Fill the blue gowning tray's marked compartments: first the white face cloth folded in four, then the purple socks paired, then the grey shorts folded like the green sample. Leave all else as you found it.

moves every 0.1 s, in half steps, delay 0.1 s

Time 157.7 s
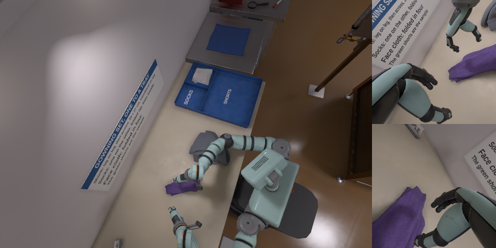C566 R470778278501600501401501487058t512504604i518574606m503574605e539761332 L466756235500600500568500427049t512491604i518430605m504430605e522735160

R492548488498498501500
R500550496
R502548499
R503542501
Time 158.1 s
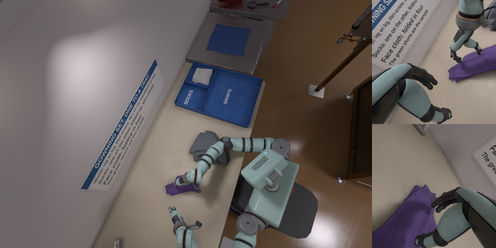C566 R468789276500600500401501486058t512504604i518574606m503574605e539768332 L466756235500600500568500427049t512491604i518430605m504430605e522735160

R503534501
R503522501
hold
hold
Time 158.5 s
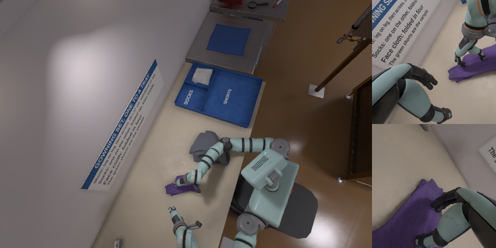C566 R468795276500600500401500486058t512504604i518574606m503574605e539771332 L466756235500600500568500427049t512491604i518430605m504430605e522735160

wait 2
R504498503
hold
R505496502
hold
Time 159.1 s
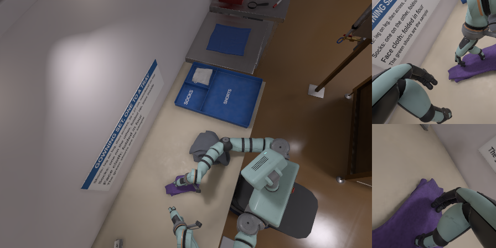C566 R468795276500600500401500486058t512504604i518574606m503574605e540771333 L466756235500600500568500427049t512491604i518430605m504430605e522735160

hold
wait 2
R503498501
R503502501
R503502501
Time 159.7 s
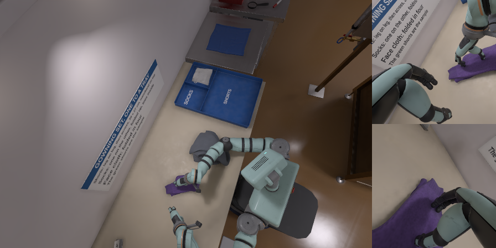C566 R468795276500600500401500486058t512504604i518574606m503574605e540772333 L466756235500600500568500427049t512491604i518430605m504430605e522735160

R503502501
R503502501
R503502501
hold
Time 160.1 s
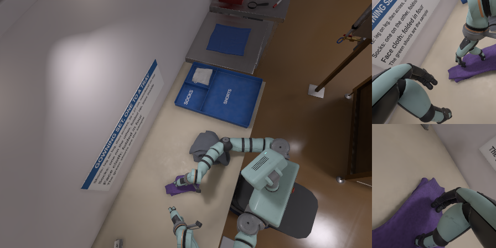C566 R468796276500600500401500486058t512504604i518574606m503574605e540772333 L467756235500600500568500427049t512491604i518430605m504430605e522735160

R503502501t501499500m501501500
hold
R503502501 L503496501
R503502501500500500500i499500500
hold
hold
R503502501i500500499m500501500
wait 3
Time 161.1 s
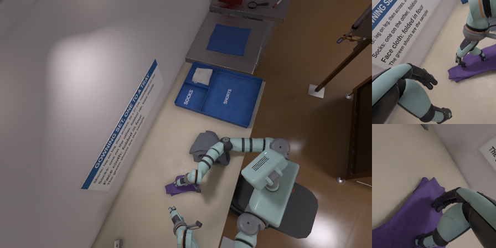C566 R468796276500600500401500486059t513504604i518575605m503575605e540772333 L467756235500600500568500427049t512491604i518430605m504430605e522735160

R504502500
Ri500500501m499501501
R503502501
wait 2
Rt500505500i500495500m500495500
hold
Rt500505500m500495500
R503504501t500505500i500495500m500495500
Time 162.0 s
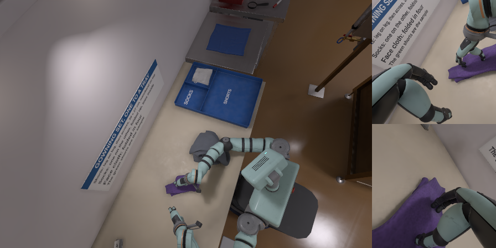C566 R468796276500600500401500486052t512507604i518571605m503571605e540772333 L467756235500600500568500427049t512491604i518430605m504430605e522735160

Rt500505500i500495500m500495500
Rt500505500i500495500m500495500
R503502501t500505500i500495500m500495500
Rt500505500i500495500
Ri500495500m500496500
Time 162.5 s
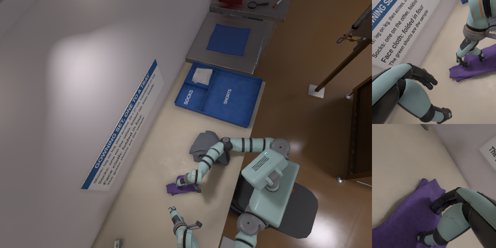C566 R468796276500600500401500486042t512511604i518565605m503566605e540772333 L467756235500600500568500427049t512491604i518430605m504430605e522735160

Rt501505500i500495500m500496501
Ri500495500m500496501
Rt501505500i500495500m500496500
Rt500505500i500495500m500495500
Ri500495500m500495500
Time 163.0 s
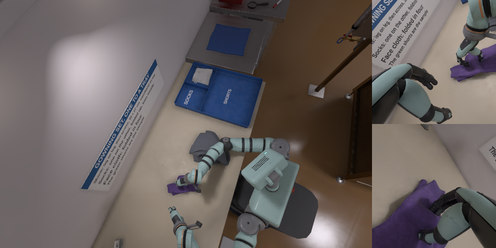C566 R468796276500600500401500486035t512514604i518561605m503561605e540772333 L467756235500600500568500427049t512491604i518430605m504430605e522735160

Rt500505500i500494500m500496500
Rt500505500i500494500m500495500
Rt500506500i500494500
Rt501506500i500494500m500496501
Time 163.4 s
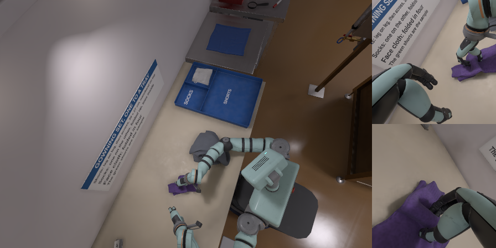C566 R468796276500600500401500486027t512517605i518555606m503556605e540772333 L467755235500600500568500427049t512491604i518430605m504430605e522735160

Rt501506500i500493500m500496501
Rt501507499i500493499m500495500
Rt500508499i500492499m500494499
Ri500492499m500494499
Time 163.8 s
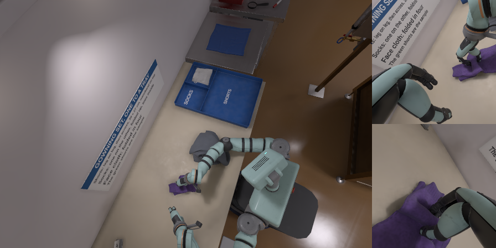C566 R468796276500600500401500486018t512520605i518550606m503552605e540772333 L467756235500600500568500427049t512491604i518430605m504430605e522735160

R503502501t500502499i500495499m500495500
Ri500498499m500495500
Rm501495500
Rm501494500
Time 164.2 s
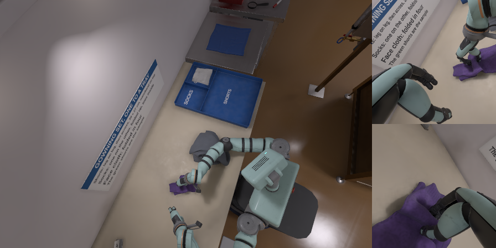C566 R468796276500600500401500486015t512520605i518547606m503547606e540772333 L467756235500600500568500427049t512491604i518430605m504430605e522735160

Rt501511498i499493497m501497498
Rt503527491i498483492m500493495
Rt505540481i498475486m500488492
Rt506542478i497475485m501487493
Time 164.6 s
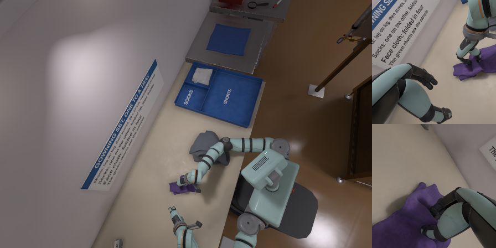C566 R468796276500600500401500486009t513522604i519543604m504544604e540772333 L467756235500600500568500427049t512491604i518430605m504430605e522735160

R503502501
R503504501t506541477i497475485
Rt506542476i497473484m501487493
Ri497472484m502486493
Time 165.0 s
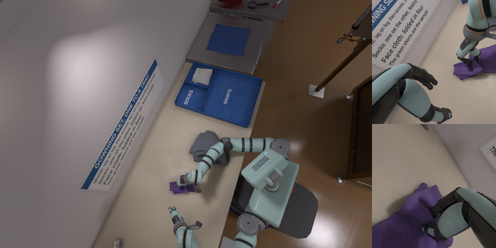C566 R468796276500600500401500486007t512524604i518543605m502543604e540772333 L467755235500600500568501427049t512491604i518430605m504430605e522735160

Rt507543476i497472483m502486493
Ri496472482m501485492
Rt507544475i496472482
R503500501t507545475m501485492
R503492501i496472482
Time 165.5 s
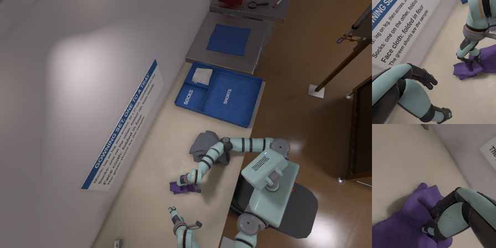C566 R468796276500600500401500486006t512523605i518541605m503542605e540772333 L467756235500600500568500427049t512491604i518430605m504430605e522735160

R504482500
R505472502t507546474i495471481m501484491
R505464502
R504458500
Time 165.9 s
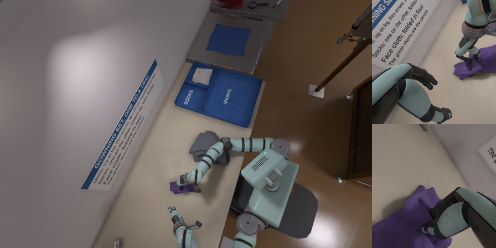C566 R468792276500600500401500486006t512523605i518541605m504541606e539769332 L466756235500600500568500427049t512491604i518430605m504430605e522735160

R503456501t507547473m501484490
R501456502m501483490
R502456504
R503456505
